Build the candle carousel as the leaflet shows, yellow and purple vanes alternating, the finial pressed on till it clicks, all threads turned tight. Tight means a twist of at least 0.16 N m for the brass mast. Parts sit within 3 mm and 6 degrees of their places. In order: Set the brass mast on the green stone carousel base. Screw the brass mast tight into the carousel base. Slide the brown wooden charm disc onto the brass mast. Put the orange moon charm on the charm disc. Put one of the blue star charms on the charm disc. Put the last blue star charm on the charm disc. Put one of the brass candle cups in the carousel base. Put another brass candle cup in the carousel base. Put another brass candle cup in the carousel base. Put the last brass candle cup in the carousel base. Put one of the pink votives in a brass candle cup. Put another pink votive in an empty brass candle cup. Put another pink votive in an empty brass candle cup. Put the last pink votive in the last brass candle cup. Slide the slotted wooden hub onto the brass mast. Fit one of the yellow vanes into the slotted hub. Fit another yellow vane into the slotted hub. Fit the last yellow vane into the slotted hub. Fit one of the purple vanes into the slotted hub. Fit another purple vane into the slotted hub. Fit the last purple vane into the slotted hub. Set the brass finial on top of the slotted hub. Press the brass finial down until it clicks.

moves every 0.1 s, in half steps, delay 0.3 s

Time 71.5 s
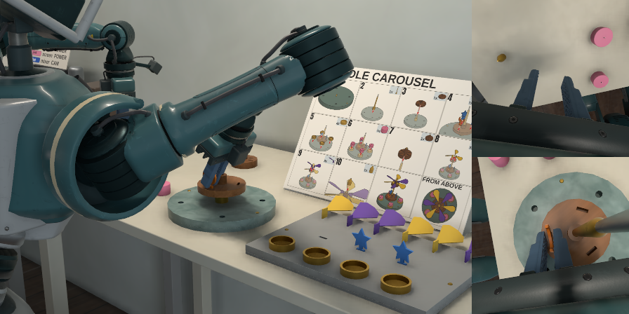C517 R486611565463587533567500575011e530536481 L437597616501600500531500405034e361544625

R502460499
R510450490
R524450481e496486462
R551464461
R576480441
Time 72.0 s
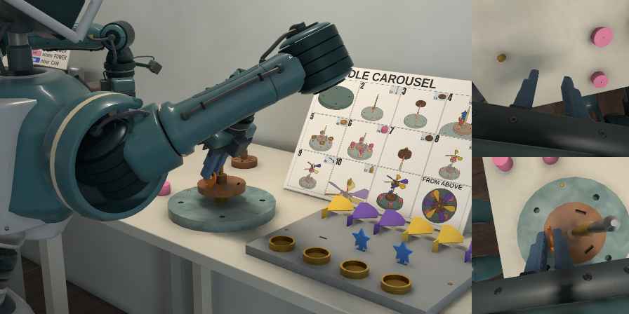C517 R486606565464587533566500575011e530535479 L436597616501600500531500405034e361544625

R591496428
R595506426500500500505e503536411
R596514425e498536419
R596516425e495540426
R598522424e493542437
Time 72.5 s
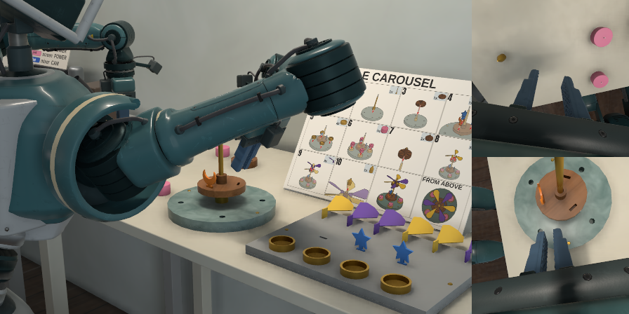C517 R504599551463587533567500574011e531538461 L437597616501600500531500405034e361544625

R598524424
R596524425500502500500
R596526425
R593528427
R586526434
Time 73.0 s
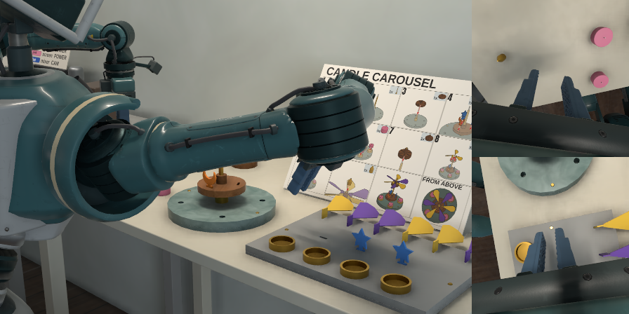C517 R530604531463587533567500574016e530549442 L437597616501600500531500405034e361544625

R567520449
R545514467
R523508484
hold
hold
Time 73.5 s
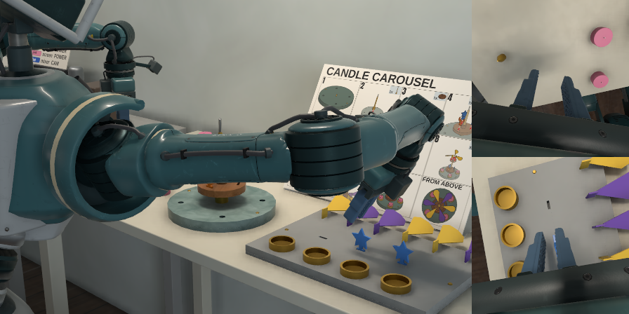C517 R552610515463586534567500574016e528556435 L437597616501600500531500405034e361544625

hold
hold
R500514500
R500528500
R502540499
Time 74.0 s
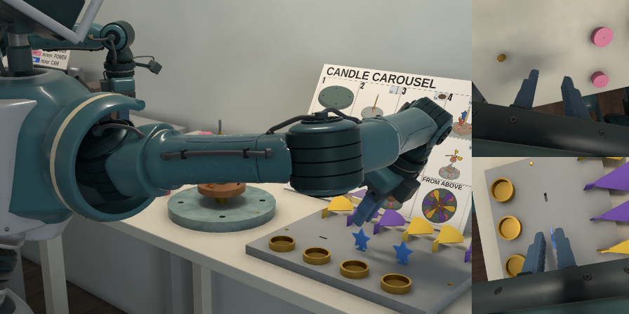C517 R553611513463587534567500574016e528557435 L437597616501600500531500405034e361544625

R503544501
R500536500
R500526500
R500514500
R500508500
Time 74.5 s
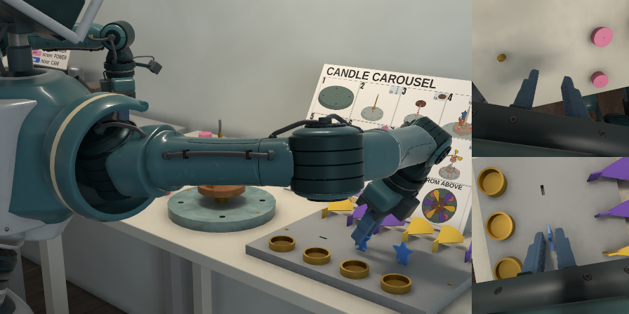C517 R554619513463587533567500574016e529559436 L437597616501600500531500405034e361544625

hold
hold
R500500500500500500484
hold
hold
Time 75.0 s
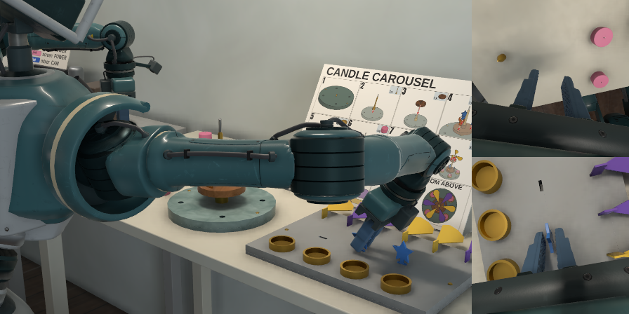C517 R553622513463587534567500574016e529560436 L437597616501600500531500405034e361544625

hold
hold
hold
R500478500
R497454502500502500500
R487440513501512502500
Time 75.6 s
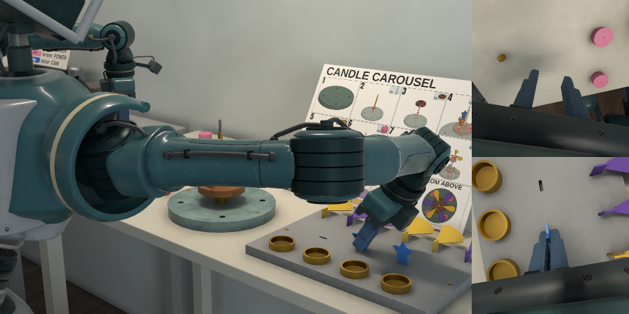C517 R553622513463587534567500574004e529560436 L437597616501600500531500405034e361544625

R473438531504524502500
R449446556506534505500e489488483
R427456578507542507500e494482495
R416468593508544504500
R413478596508544504500
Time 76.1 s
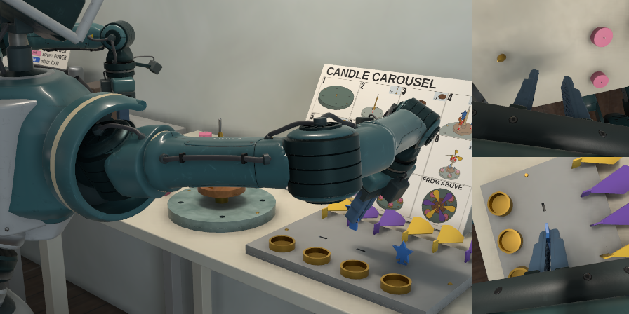C517 R549609518467586539576499565004e528558433 L437597616501600500531500405034e361544625

R413486596508544504500
R414492595509542503500
R420496588510540500500e512444564
R425500582508536502500
R432502575508534502500e509448588
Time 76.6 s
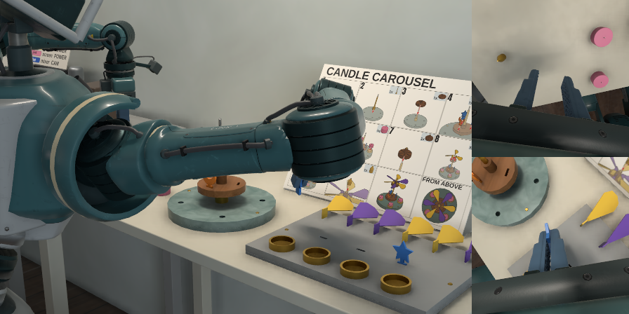C517 R526602543483582555596500530004e528552436 L437597616501600500531500405034e361544625

R438508569508534502500e514478592 L500500500
R440510565507534500500e520508600
R452514554507532500500e519524591
R467516540509530499500e511522577
R483512521507520500500
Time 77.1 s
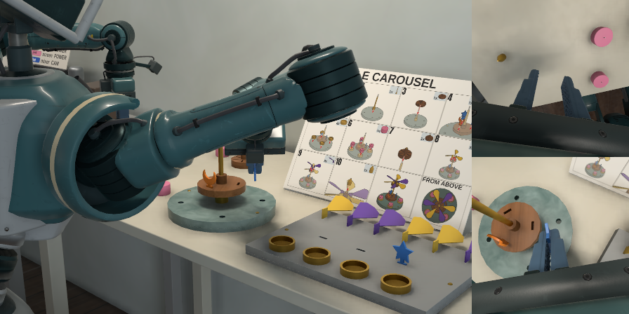C517 R507603563502578563600499497004e531540458 L436597616501600500531500405034e361544625

R494504509
R500500500501502502500
R500500500
hold
hold
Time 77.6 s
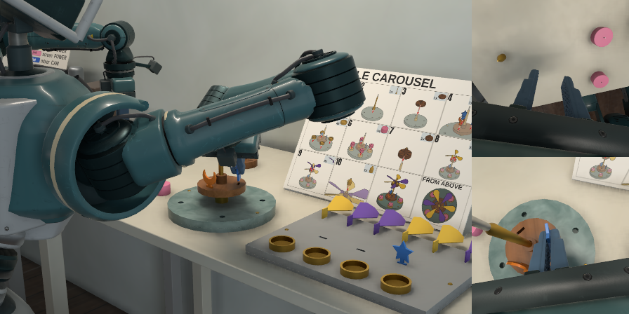C517 R501606570514575565598499480004e534544474 L437597616501600500531500405034e361544625

R499504498
R499508498502496499500
R499510498
R498510497
R498508497497500499500
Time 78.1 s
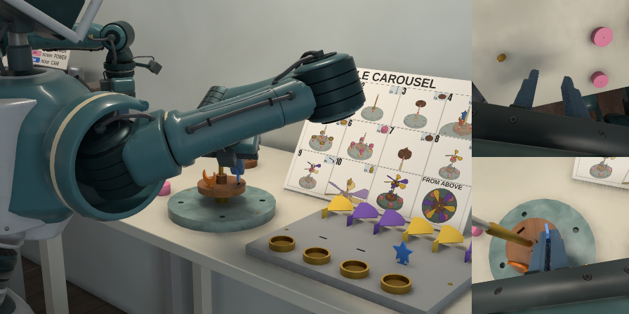C517 R501606570514574565598500480004e534544474 L436597616501600500531500405034e361544625

R501504497493500500500
R500502500487500502500
R499506503481500503500
R501508504479500505500
R499510503483500504500e491482523
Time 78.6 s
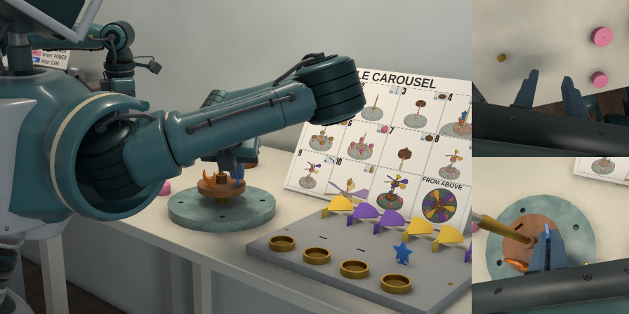C517 R501608569513576563598499481004e534545474 L436597616501600500531500405034e361544625

R500510500485500503500
R500510500489500502500
hold
hold
R500504500500500500510
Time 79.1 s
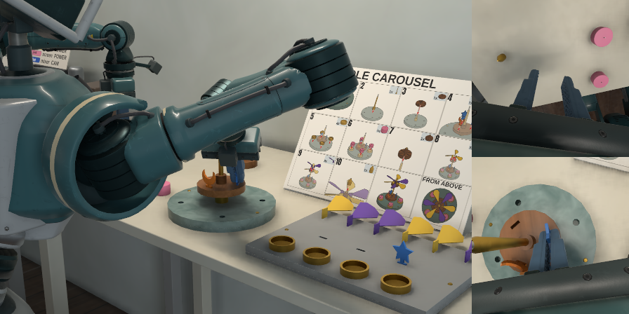C517 R501611570511586550598499481004e532540480 L436597616501600500531500405034e361544625

R500504500500500500507
hold
hold
hold
hold
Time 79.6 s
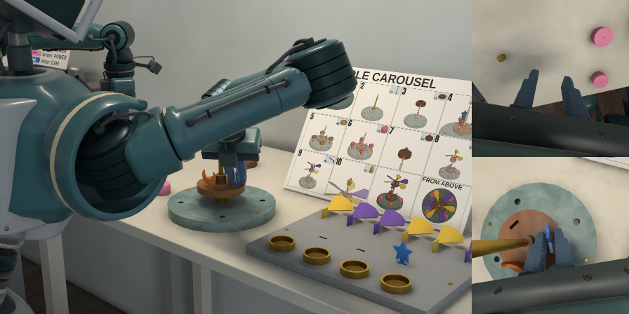C517 R501611570510586549598499481011e532541481 L436597616501600500531500405034e361544625

R500476500
R499452498
R499430498500494500500
R504426495500486500500
R524450474500466500500
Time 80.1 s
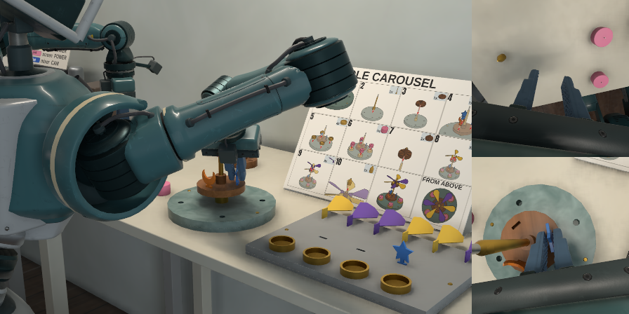C517 R501608570510586550598499481011e532540481 L437597616501600500531500405034e361544625

R544482451498446501500
R560502432498438501500
R568510422500438500505e511588403
R577516414500440500500e503586411
R586520405497442499500
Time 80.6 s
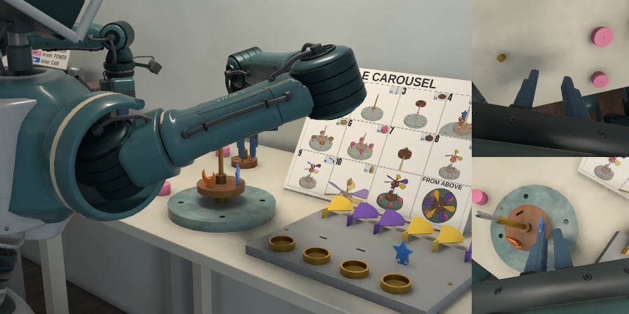C517 R507596563495586550599500511011e533541467 L437597616501600500531500405034e361544625

R586520405499446498500
R587524407499450498500
R588524406499460498500
R591524407499468498500
R591524407499480498500
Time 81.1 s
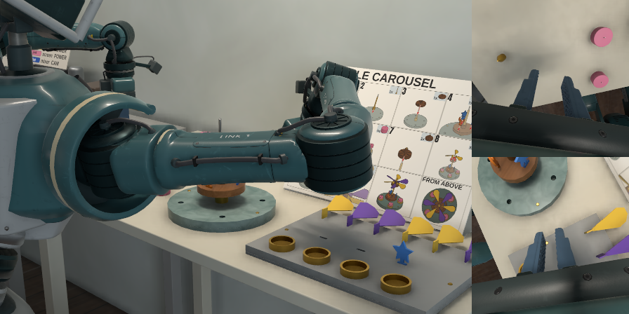C517 R529600539471586541581500559016e533559444 L436597616501600500531500405034e361544625

R592526408
R590526412e493502486
R590526415
R574520431
R553516450
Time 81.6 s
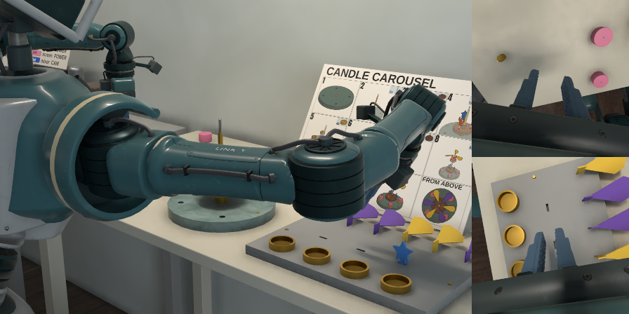C517 R554606514463586534568500573016e529564435 L436597616501600500531500405034e361544625

R531510474
R512504492
hold
hold
hold
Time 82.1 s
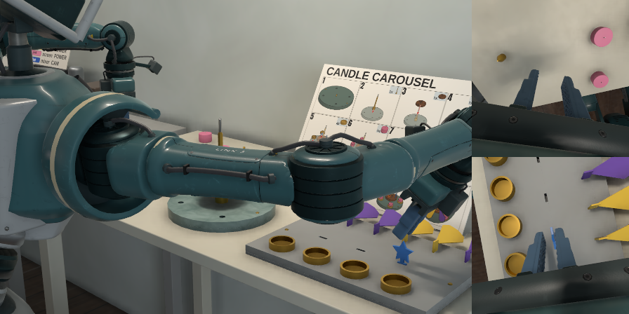C517 R568611500464587534568500574016e529565435 L436597616501600500531500405034e361544625

hold
R501512502
R500528500
R500540500
R500542500
R500536500
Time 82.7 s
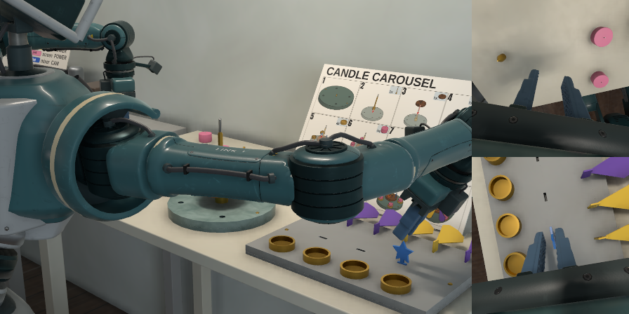C517 R568611500464587534568500574016e529565435 L436597616501600500531500405034e361544625

R502526499
R502516499
R501508502
hold
hold
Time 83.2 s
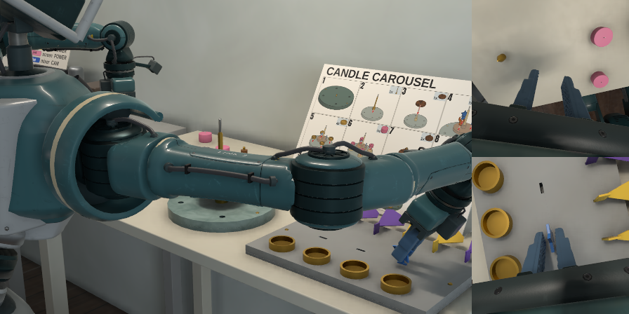C517 R568621500464587533568500574016e529567435 L436597616501600500531500405034e361544625

R500500500500500500484
hold
hold
hold
R500500500
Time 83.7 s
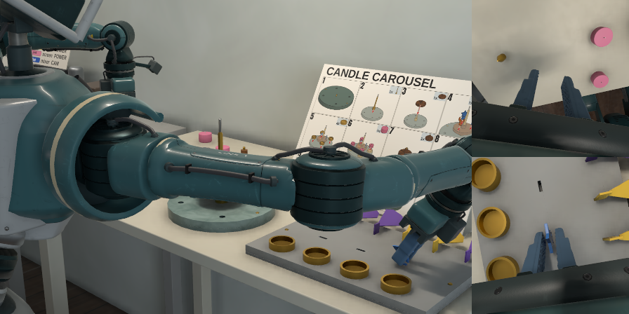C517 R568622500464587533568500574014e529567435 L436597616501600500531500405034e361544625

hold
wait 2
R500476500
R499454503500496500500
R494448523502480503500
R489454551504462507500e528482566
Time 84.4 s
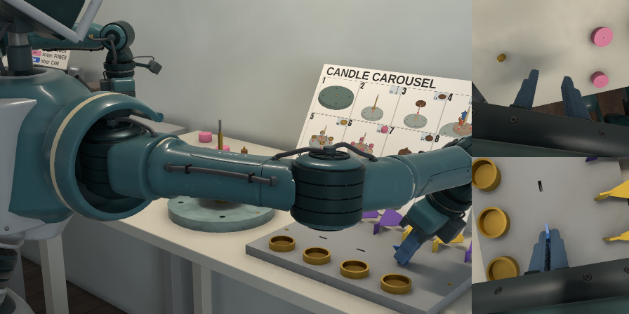C517 R568622500464587533568500574004e529567435 L436597616501600500531500405034e361544625

R480458584506446508500e535476602
R469458608504440509500e536482631
R458462616502440511500e526490642
R449466614502444511500e511488640
R442470607502450511500
